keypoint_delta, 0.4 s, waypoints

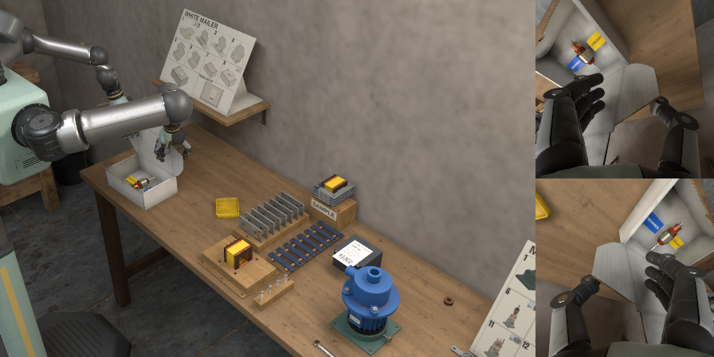R -329 1174 1792, -7 95 29, -100 -8 1, 59, tips 0 -39 145, 23 38 146, 0 38 147, -23 38 147. L -516 1174 1967, 29 95 -5, -9 8 99, 59, tips 0 39 145, 23 -38 146, 0 -38 147, -23 -37 147. Base. Camera 2160, 1 58 81, 100 -2 0

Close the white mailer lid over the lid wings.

R489510502502505482499494519t500500500i500500500m500500500r500500500 L501510490480506501519495501t500500500i500500500m500500500r500500500 B500500500
